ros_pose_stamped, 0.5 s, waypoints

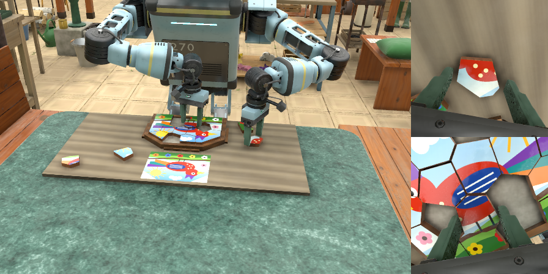R 376 18 49, 1 -1 -100, -33 -95 0, 52. L 444 241 38, 0 0 -100, 87 -49 0, 73. Base. Camera 1633 176 716, -86 -7 -50, -10 100 2
right_pose: {position: {x: 0.3760, y: 0.0181, z: 0.0491}, orientation: {x: 0.986, y: -0.165, z: 0.003, w: 0.002}}
right_gripper: {position: 0.0524}
left_pose: {position: {x: 0.4436, y: 0.2405, z: 0.0376}, orientation: {x: 0.863, y: 0.505, z: 0.000, w: 0.002}}
left_gripper: {position: 0.0725}
base: {forward: 0.0000, left: 0.0000, turn_left: 0.000}

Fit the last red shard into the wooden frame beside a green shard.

right_pose: {position: {x: 0.3762, y: 0.0180, z: 0.0463}, orientation: {x: 0.986, y: -0.165, z: 0.003, w: 0.002}}
right_gripper: {position: 0.0644}
left_pose: {position: {x: 0.4431, y: 0.2399, z: 0.0360}, orientation: {x: 0.864, y: 0.504, z: 0.002, w: 0.001}}
left_gripper: {position: 0.0325}
base: {forward: -0.0001, left: 0.0004, turn_left: 0.000}
